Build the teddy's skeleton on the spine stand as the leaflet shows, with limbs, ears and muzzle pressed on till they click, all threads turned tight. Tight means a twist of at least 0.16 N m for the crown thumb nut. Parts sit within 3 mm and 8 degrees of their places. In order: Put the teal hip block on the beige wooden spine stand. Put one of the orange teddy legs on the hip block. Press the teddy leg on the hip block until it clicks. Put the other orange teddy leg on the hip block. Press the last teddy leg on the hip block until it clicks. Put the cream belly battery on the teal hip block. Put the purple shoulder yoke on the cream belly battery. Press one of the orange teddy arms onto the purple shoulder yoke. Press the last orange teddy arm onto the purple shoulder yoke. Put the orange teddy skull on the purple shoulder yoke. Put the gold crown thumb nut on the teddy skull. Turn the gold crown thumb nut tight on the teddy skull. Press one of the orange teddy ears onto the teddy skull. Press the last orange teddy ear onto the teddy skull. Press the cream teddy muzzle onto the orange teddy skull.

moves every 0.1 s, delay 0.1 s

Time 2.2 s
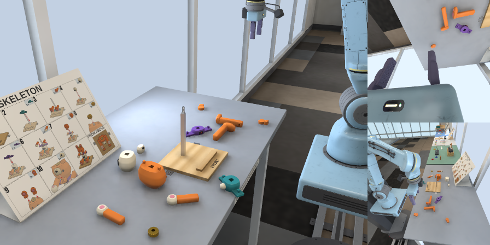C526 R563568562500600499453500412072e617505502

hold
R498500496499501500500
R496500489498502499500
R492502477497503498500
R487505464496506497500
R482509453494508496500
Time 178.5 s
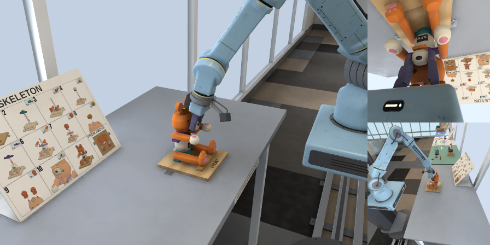C526 R507618481477597510452498412031e568505463

R500509501
R499512500
hold
hold
R500507501
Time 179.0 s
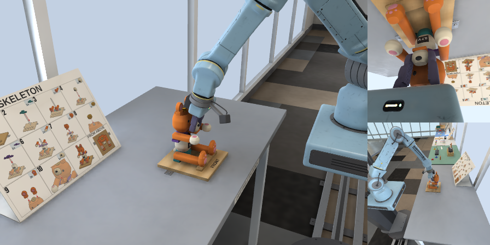C526 R507619481479597512452501412031e567506461

R500503500
R500499500
R500496500499500500500
hold
hold
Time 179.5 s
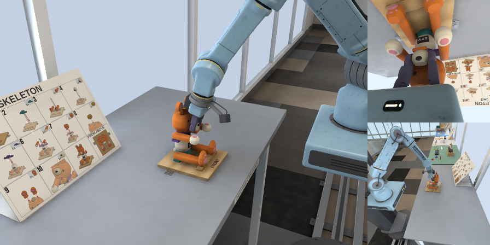C526 R507619481479597511452500412031e568506462

R500498500500501500500
R499499500500501500510
R499499500500501500508
hold
hold
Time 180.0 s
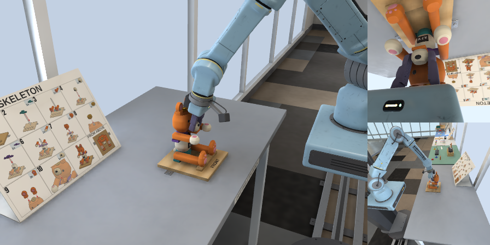C526 R507619481479597511451499413039e567506462

R501501499
R500501498
hold
R499500499
hold
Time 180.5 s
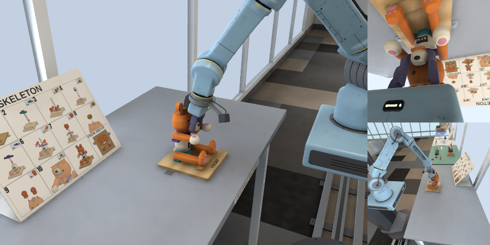C526 R506619480479597511451500413039e567506461

hold
R501494499
R503486498
R507476496
R511469495500500500533e525482491
R519465490e533478489
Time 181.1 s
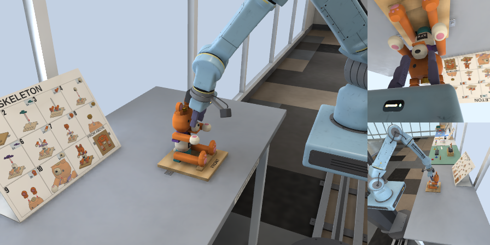C526 R508611479479597511451499413039e575500459

R526466486e537476492
R528467486e539476495
R527470486e537479497
R520478489
R512486494
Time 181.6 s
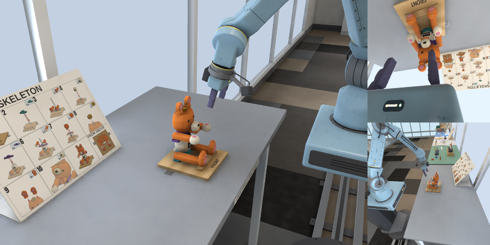C526 R522593472479597511451499413072e594488457

R505494498
R502499499
hold
hold
hold
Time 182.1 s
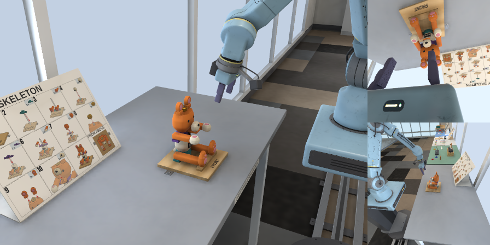C526 R524591471479597511451499413072e596487457

hold
hold
hold
hold
hold
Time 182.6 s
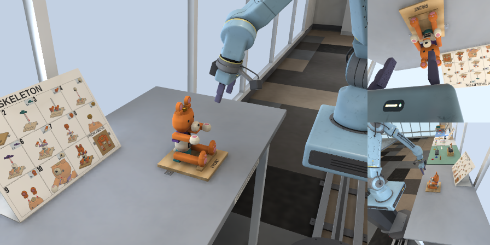C526 R524591471479597511451499413072e596487457

hold
hold
hold
hold
hold
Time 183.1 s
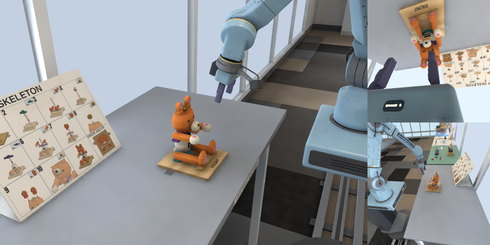C526 R524591471479597511451499413072e596487457

done
